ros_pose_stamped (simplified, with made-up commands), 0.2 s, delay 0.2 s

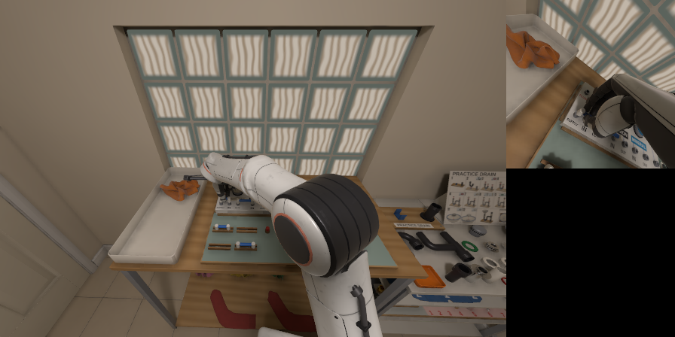R 589 420 101, -2 -2 -100, 99 16 -3, 5, tips 22 56 174, 33 83 176, 10 82 176, -14 60 80, -31 59 72. Base. Camera 28 175 697, 80 15 -58, 19 -98 0
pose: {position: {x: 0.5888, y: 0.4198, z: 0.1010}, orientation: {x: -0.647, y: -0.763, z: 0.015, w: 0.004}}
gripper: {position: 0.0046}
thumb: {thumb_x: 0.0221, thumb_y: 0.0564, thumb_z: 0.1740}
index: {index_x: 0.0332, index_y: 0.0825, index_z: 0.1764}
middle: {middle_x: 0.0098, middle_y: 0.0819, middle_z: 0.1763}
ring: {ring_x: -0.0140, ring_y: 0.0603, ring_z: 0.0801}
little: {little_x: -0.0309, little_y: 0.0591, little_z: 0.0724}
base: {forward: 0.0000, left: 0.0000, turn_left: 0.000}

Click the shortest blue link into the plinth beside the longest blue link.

pose: {position: {x: 0.5877, y: 0.4192, z: 0.0834}, orientation: {x: -0.649, y: -0.761, z: 0.016, w: 0.002}}
gripper: {position: 0.0000}
thumb: {thumb_x: 0.0251, thumb_y: 0.0856, thumb_z: 0.1608}
index: {index_x: 0.0307, index_y: 0.0676, index_z: 0.1706}
middle: {middle_x: 0.0082, middle_y: 0.0666, middle_z: 0.1689}
ring: {ring_x: -0.0142, ring_y: 0.0607, ring_z: 0.0800}
little: {little_x: -0.0303, little_y: 0.0591, little_z: 0.0723}
base: {forward: 0.0000, left: -0.0001, turn_left: 0.000}
